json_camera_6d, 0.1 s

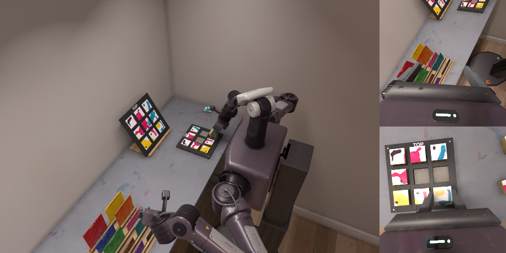R 146 29 1610, -34 55 77, 46 -62 64, 45. L -117 315 976, -21 10 97, 95 23 18, 110. Base. Camera 1180, -3 -73 -68
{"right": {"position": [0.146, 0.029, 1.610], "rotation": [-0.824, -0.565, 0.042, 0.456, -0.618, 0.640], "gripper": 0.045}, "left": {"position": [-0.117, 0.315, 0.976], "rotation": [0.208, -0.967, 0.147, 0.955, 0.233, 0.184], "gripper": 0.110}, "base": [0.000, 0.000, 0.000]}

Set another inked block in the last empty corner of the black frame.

{"right": {"position": [0.146, 0.033, 1.615], "rotation": [-0.827, -0.561, 0.038, 0.448, -0.618, 0.646], "gripper": 0.036}, "left": {"position": [-0.117, 0.315, 0.976], "rotation": [0.209, -0.967, 0.146, 0.954, 0.234, 0.185], "gripper": 0.110}, "base": [0.000, 0.000, 0.000]}
